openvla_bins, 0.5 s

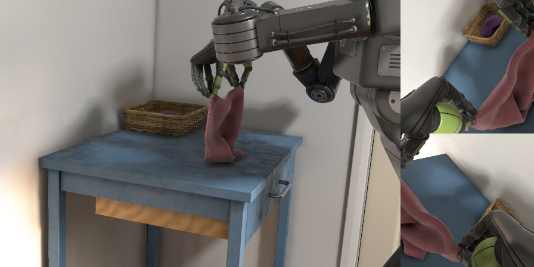R 108 -141 1555, 5 98 20, -99 3 12, 0, tips 16 35 123, 21 49 125, 3 46 125, -12 47 122, -27 49 109. L 30 -107 1368, 0 99 14, 73 10 -68, 0, tips 14 -39 125, 22 -51 126, 3 -49 127, -12 -47 121, -27 -49 110. Base. Camera 1174, 6 -98 -21

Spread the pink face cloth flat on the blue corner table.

150 76 114 132 66 98 0 128 128 128 128 128 128 128 128 128 128 128 128 128 128 128 192 84 90 124 72 101 0 128 128 128 128 128 128 128 128 128 128 128 128 128 128 128 128 128 128
